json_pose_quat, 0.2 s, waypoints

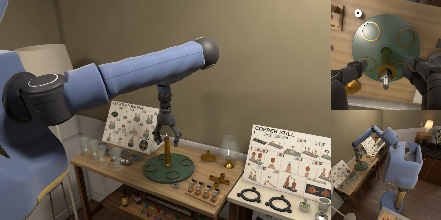R 759 -329 175, -4 0 -100, 12 99 0, 78, tips 0 -52 177, 15 49 179, -15 48 178. Base. Camera -539 -864 891, 87 36 -35, 36 -93 -6
{"arm": {"position": [0.759, -0.329, 0.175], "rotation": [0.021, -0.058, -0.998, 0.000], "gripper": 0.078, "thumb": [0.000, -0.052, 0.177], "index": [0.015, 0.049, 0.179], "middle": [-0.015, 0.048, 0.178]}, "base": [0.000, 0.000, 0.000]}

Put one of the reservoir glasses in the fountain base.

{"arm": {"position": [0.759, -0.329, 0.211], "rotation": [0.022, -0.057, -0.998, 0.002], "gripper": 0.084, "thumb": [0.000, -0.054, 0.177], "index": [0.015, 0.053, 0.178], "middle": [-0.015, 0.052, 0.178]}}
